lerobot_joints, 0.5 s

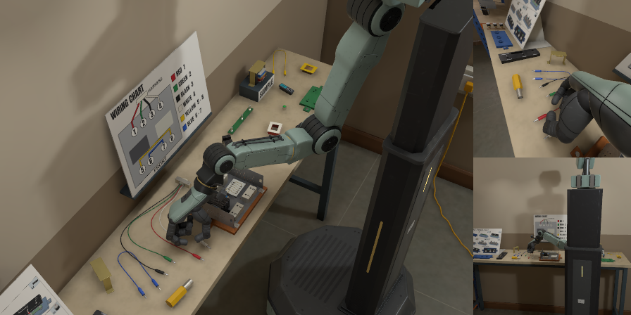R joints -66 12 95 6 -73 29, 263 560 49, -35 18 -92, 70 70 -13, 8, tips 22 37 129, 24 76 131, 8 52 89, -13 48 80. Torso joints 725. Base. Camera -427 1306 1472, 40 -56 -73, -81 -59 0
{"j1.pos": -65.6, "j2.pos": 12.3, "j3.pos": 95.4, "j4.pos": 6.5, "j5.pos": -72.5, "j6.pos": 29.5, "grip.pos": 7, "thumb_x.pos": 22.1, "thumb_y.pos": 37.4, "thumb_z.pos": 128.9, "index_x.pos": 23.7, "index_y.pos": 75.8, "index_z.pos": 131.1, "middle_x.pos": 7.7, "middle_y.pos": 52.3, "middle_z.pos": 89.5, "ring_x.pos": -13.4, "ring_y.pos": 48.5, "ring_z.pos": 79.7, "t1.pos": 725.3, "forward.pos": 0.0, "left.pos": 0.0, "turn_left.pos": 0.0}

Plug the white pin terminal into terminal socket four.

{"j1.pos": -58.5, "j2.pos": 16.7, "j3.pos": 87.4, "j4.pos": 23.1, "j5.pos": -75.6, "j6.pos": 1.3, "grip.pos": 7, "thumb_x.pos": 22.1, "thumb_y.pos": 37.4, "thumb_z.pos": 128.1, "index_x.pos": 23.7, "index_y.pos": 75.7, "index_z.pos": 131.1, "middle_x.pos": 7.7, "middle_y.pos": 52.5, "middle_z.pos": 89.7, "ring_x.pos": -13.4, "ring_y.pos": 48.5, "ring_z.pos": 79.2, "t1.pos": 725.3, "forward.pos": 0.1, "left.pos": 0.0, "turn_left.pos": 0.0}
